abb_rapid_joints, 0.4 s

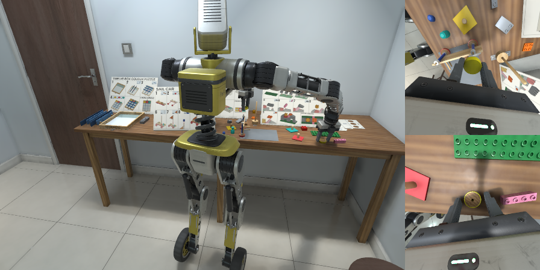R joints 63 59 -97 50 -71 50 -45, 479 -511 20, 18 10 -98, 48 -88 0, 52. L joints 67 0 -71 66 -119 96 133, 486 -35 152, 0 0 -100, 96 -28 0, 37. Torso joints 458. Base. Camera -889 -400 643, 81 40 -44, 43 -90 -3
T_ROB_R: MoveAbsJ [63.2,58.6,-96.7,49.5,-70.7,49.7,-45.4], vmax, fine, tool0;
T_ROB_R: g_MoveTo 51.7;
T_ROB_L: MoveAbsJ [66.5,0.1,-70.7,65.5,-119.4,96.4,133.5], vmax, fine, tool0;
T_ROB_L: g_MoveTo 36.7;
Set_torso [457.6];
Set_base [0.0,0.0,0.0];

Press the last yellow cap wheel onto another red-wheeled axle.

T_ROB_R: MoveAbsJ [62.7,58.2,-96.5,48.8,-70.4,49.5,-45.9], vmax, fine, tool0;
T_ROB_R: g_MoveTo 11.7;
T_ROB_L: g_MoveTo 26.9;
Set_base [-0.1,0.0,0.0];
